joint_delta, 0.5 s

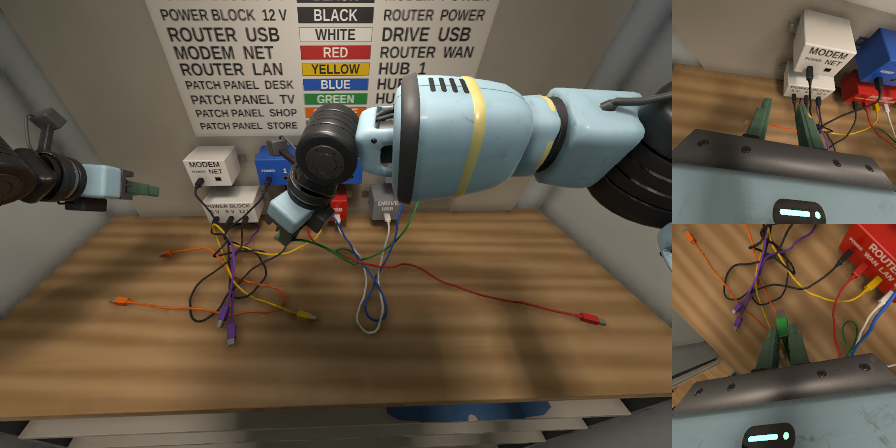R joints 133 11 -100 93 98 -59 24, 508 85 179, 23 38 -90, 85 -53 0, 14. L joints 137 74 -105 113 67 -53 43, 590 381 222, 77 -8 -64, -9 -100 1, 34. Torso joints 427. Base. Head 0 40. Camera 188 0 475, 76 0 -64, 0 -100 0

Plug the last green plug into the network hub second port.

R577423433446366484932486 L500500500500500500500501
